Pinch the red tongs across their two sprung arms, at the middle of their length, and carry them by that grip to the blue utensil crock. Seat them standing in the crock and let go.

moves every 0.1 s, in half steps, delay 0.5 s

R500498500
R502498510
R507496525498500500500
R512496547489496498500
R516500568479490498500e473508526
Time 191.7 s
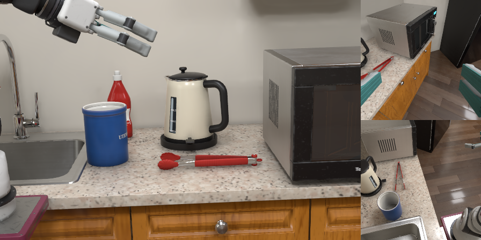C513 R479512469578546542547500412120e372457501

R519506582465484499500e473508528
R521512583454480497500e474508524
R521516583451476498500
R519522582449474500492
R519528582449472502500
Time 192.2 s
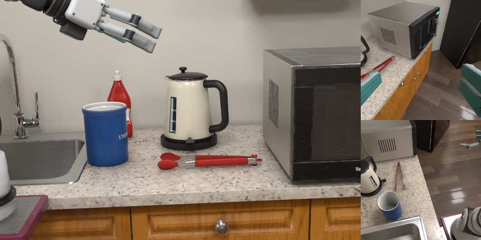C513 R482512479577549541550493414120e367458504

R519532580451470502485
R520536578454468503500
R520540576456468505492e536492507
R518544578457466507500
R518546576457464509492
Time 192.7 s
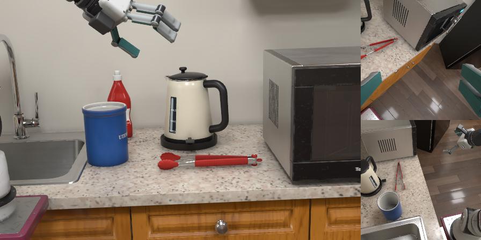C513 R488518502569566531567458439112e364460508

R517550574459462508500
R519554572459460510492
R516552566464462512500
R514548560468462511500
R514550558469460510493
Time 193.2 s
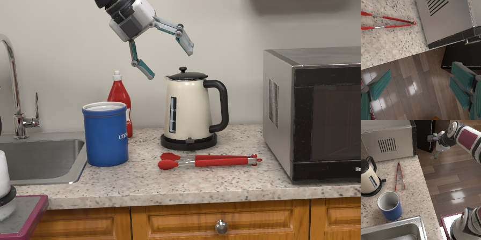C513 R493529522558579520581445480094e371458509

R517558564469454508500e640524447
R520568569468448504500
R519576572469442500500
R520576565473440497500
R518574560475438497500e596548519
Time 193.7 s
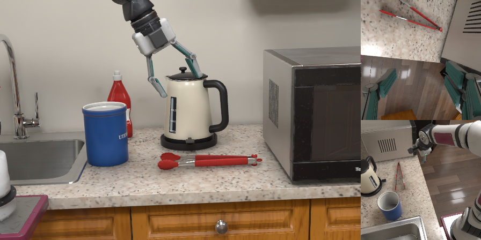C513 R498546542542590507584458533074e403457495

R517572552477438497497e588550519
R517570543477438497500
R514568538477440497500
R512564528481454498500
R512556518489468498500e543538520
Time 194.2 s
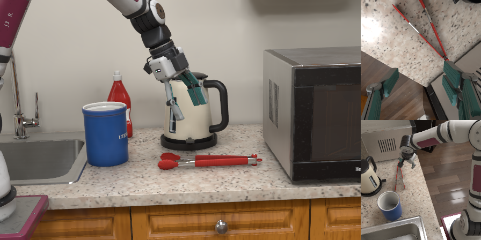C513 R504567561538592503553475581074e436469496

R508542509496484499500e531528510
R505524503
R502508500500500498500
hold
hold
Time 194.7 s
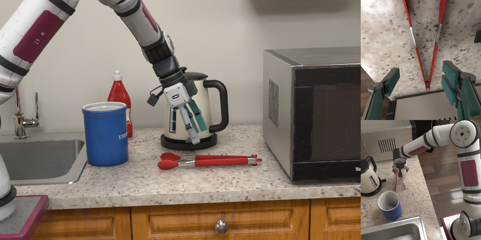C513 R508586571538592504509492599071e453481502

hold
R498496498
R497494496
R497492496
hold
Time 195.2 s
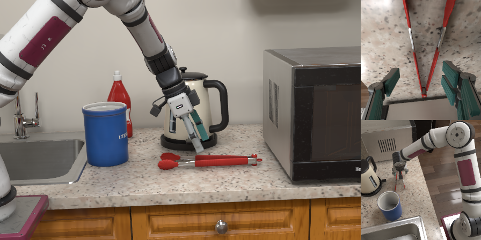C513 R509589571539592504507493599071e455483504

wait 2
R506510507
R513526516500500500497
R515538515
R518538507500500500493
R513534503e524528505
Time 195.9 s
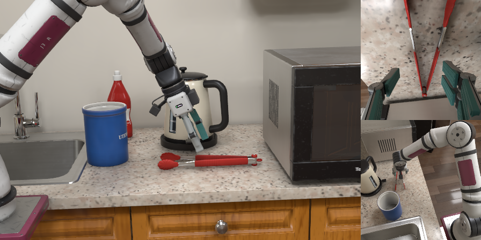C513 R509589571539592504507493599071e455483503

R511526502502500500460
R506514501502500500460
R502506498500500500460
R498502498500498500490
R498500500500500500490
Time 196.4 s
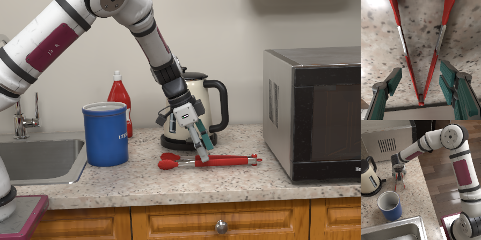C513 R513599574538592503508493599064e461490507

R498498500500500500490
R498498498500500500490
R498498498502500500490
R498498498502500500490
R498496498500500500490
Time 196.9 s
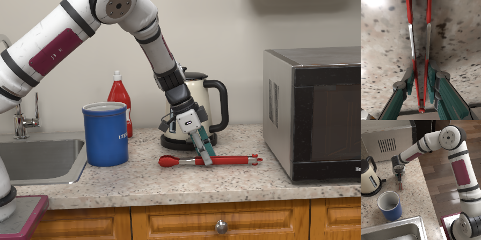C513 R514601574538592504507493599023e462492508

R500496500500500500492
R500496500500500500493
R500496498500500500494
R498496498500500500494
R498494498500500500494
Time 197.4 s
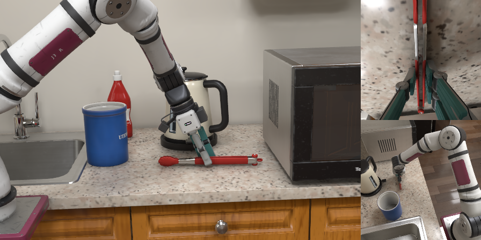C513 R514601574538592504507493599013e462492508

R498484498
R498472498
R496452499502502500500
R494430501504502501500e479472476
R486410503512506508500e475468458
R478398504522514516500e473466448
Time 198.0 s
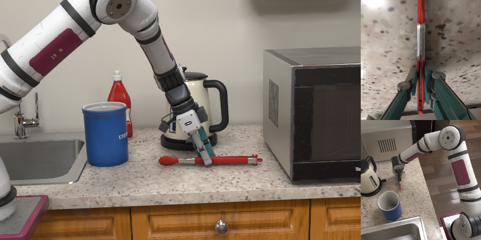C513 R514601574538592504507493600011e462491508

R471396508527518521500e474470442
R466398511530520525500e478478443
R458406513530522528500e479484447
R454408514529522531500e482486451
R446412517527520531500e483490457
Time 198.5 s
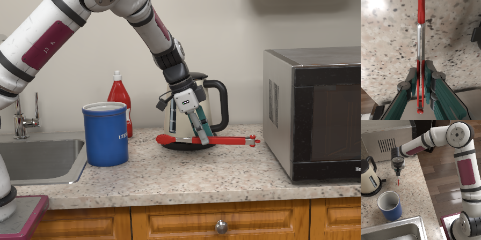C513 R511581575533594510513485598011e456483499

R442418518527520531500e484492460
R437424519525520534500e484494464
R432428518524520536500e487494468
R427432521522520538500e490496469
R423438522520520539500e490498471
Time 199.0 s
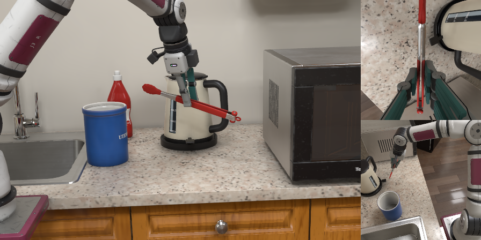C513 R501559578515595529536467588011e450479488

R421446524518518539500
R417450525519518541500
R415456524517516541500
R415462524515514542500e505510474
R413470526515514542500e512516477
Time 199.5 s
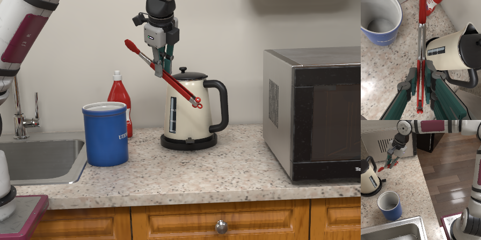C513 R481538585491586550564466569011e445476477

R411476524513512542500
R417484521509508535500
R428490519505506525500
R444494516503504514500
R465496507
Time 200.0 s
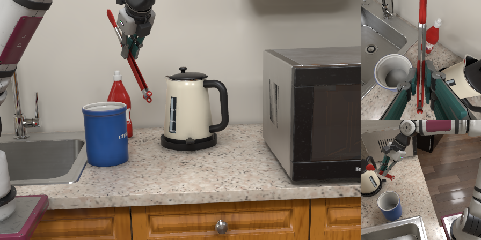C513 R461529591472572564582483555011e443476473

R484496501502500502500
R494498499
hold
hold
R504516497
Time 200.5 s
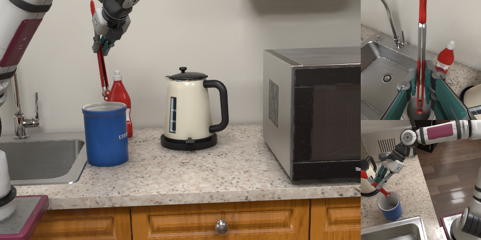C513 R441526597461560570587499549011e443477470

R505538497498500500500
R505562497498500498500e530520506
R503578495496500499500e534524507
R503588493496500499500e535528511
R503592493
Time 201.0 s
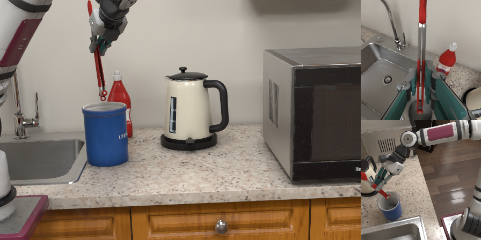C513 R441528597461559570587499549011e444478470

R501584494498500498500
R501572494
R499556494
R499542494500500498500
R499530496
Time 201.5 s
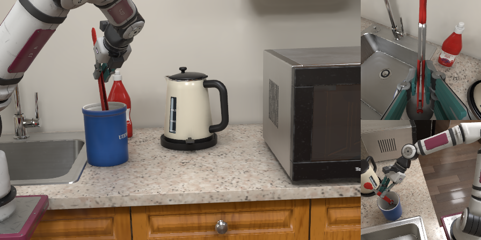C513 R443550597461561568587500550011e453485472

R501522496
R500510498
R498502498
hold
hold
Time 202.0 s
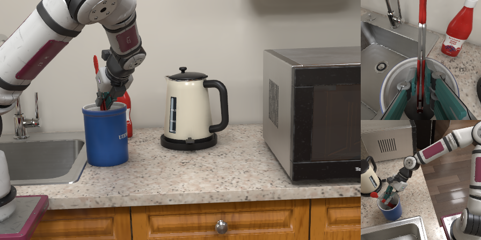C513 R443566596461562568587500550011e460491475

hold
R500498498
R500502498
R500504498
R498504498
R498496498
hold
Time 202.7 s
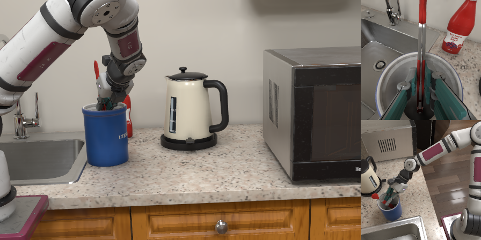C513 R443568596461562568587500550011e460491475

hold
hold
hold
hold
R500496498500500500540
R500498498500500500540
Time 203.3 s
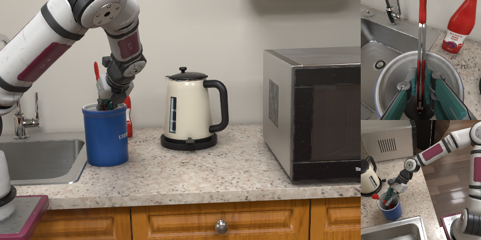C513 R443569595461562568587500550011e461492475

R498498498500500500536
R498496498
hold
R501486496
R503470493
R509450484
R515432474500500500506
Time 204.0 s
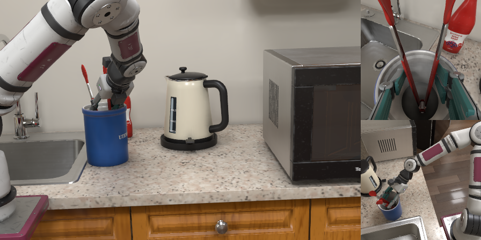C513 R443569595461562568587500550053e461492475

R521418463
R527416452500500500532e456480446
R530422447
R530434447500500502537
R524454458
